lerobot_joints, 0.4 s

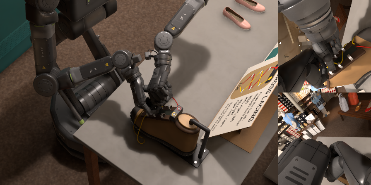R joints 20 22 -43 118 -22 -78 141, 513 -104 164, 77 50 -39, 45 -87 -22, 6, tips 18 32 107, 18 62 108, 7 44 75, -10 41 66, -22 39 60. L joints 92 15 -112 99 12 -35 33, 530 -101 188, 77 -6 -63, -2 99 -11, 0, tips 18 -38 106, 19 -52 108, 7 -45 63, -10 -43 56, -22 -42 51. Torso joints 327. Base. Camera 1059 -810 1591, -38 40 -84, 69 72 3
{"right_j1.pos": 20.3, "right_j2.pos": 21.6, "right_j3.pos": -42.8, "right_j4.pos": 118.1, "right_j5.pos": -21.8, "right_j6.pos": -78.2, "right_j7.pos": 140.6, "right_grip.pos": 6, "right_thumb_x.pos": 17.6, "right_thumb_y.pos": 31.7, "right_thumb_z.pos": 106.7, "right_index_x.pos": 18.0, "right_index_y.pos": 62.1, "right_index_z.pos": 107.9, "right_middle_x.pos": 6.7, "right_middle_y.pos": 43.6, "right_middle_z.pos": 74.7, "right_ring_x.pos": -10.3, "right_ring_y.pos": 40.6, "right_ring_z.pos": 65.9, "right_little_x.pos": -21.6, "right_little_y.pos": 39.4, "right_little_z.pos": 59.7, "left_j1.pos": 92.0, "left_j2.pos": 15.3, "left_j3.pos": -112.0, "left_j4.pos": 99.1, "left_j5.pos": 11.9, "left_j6.pos": -35.5, "left_j7.pos": 32.9, "left_grip.pos": 0, "left_thumb_x.pos": 17.7, "left_thumb_y.pos": -38.3, "left_thumb_z.pos": 106.4, "left_index_x.pos": 19.0, "left_index_y.pos": -51.5, "left_index_z.pos": 108.4, "left_middle_x.pos": 6.6, "left_middle_y.pos": -44.9, "left_middle_z.pos": 62.7, "left_ring_x.pos": -10.0, "left_ring_y.pos": -43.1, "left_ring_z.pos": 56.3, "left_little_x.pos": -22.1, "left_little_y.pos": -42.1, "left_little_z.pos": 50.9, "t1.pos": 326.8, "forward.pos": 0.0, "left.pos": 0.0, "turn_left.pos": 0.0}

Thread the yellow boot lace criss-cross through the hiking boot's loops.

{"right_j1.pos": 20.9, "right_j2.pos": 21.6, "right_j3.pos": -43.3, "right_j4.pos": 117.2, "right_j5.pos": -21.8, "right_j6.pos": -77.9, "right_j7.pos": 141.2, "right_grip.pos": 0, "right_thumb_x.pos": 17.6, "right_thumb_y.pos": 36.7, "right_thumb_z.pos": 106.7, "right_index_x.pos": 19.0, "right_index_y.pos": 57.1, "right_index_z.pos": 107.9, "right_middle_x.pos": 6.7, "right_middle_y.pos": 43.6, "right_middle_z.pos": 74.7, "right_ring_x.pos": -10.3, "right_ring_y.pos": 40.6, "right_ring_z.pos": 65.9, "right_little_x.pos": -21.1, "right_little_y.pos": 39.5, "right_little_z.pos": 59.5, "left_j1.pos": 91.9, "left_j2.pos": 15.3, "left_j3.pos": -112.0, "left_j4.pos": 99.0, "left_j5.pos": 11.9, "left_j6.pos": -35.4, "left_j7.pos": 32.9, "left_grip.pos": 0, "left_thumb_x.pos": 19.7, "left_thumb_y.pos": -50.3, "left_thumb_z.pos": 99.5, "left_index_x.pos": 22.0, "left_index_y.pos": -40.5, "left_index_z.pos": 100.4, "left_middle_x.pos": 6.6, "left_middle_y.pos": -45.2, "left_middle_z.pos": 63.0, "left_ring_x.pos": -10.0, "left_ring_y.pos": -43.2, "left_ring_z.pos": 56.2, "left_little_x.pos": -21.8, "left_little_y.pos": -41.9, "left_little_z.pos": 51.3, "t1.pos": 327.1, "forward.pos": 0.0, "left.pos": 0.0, "turn_left.pos": 0.0}
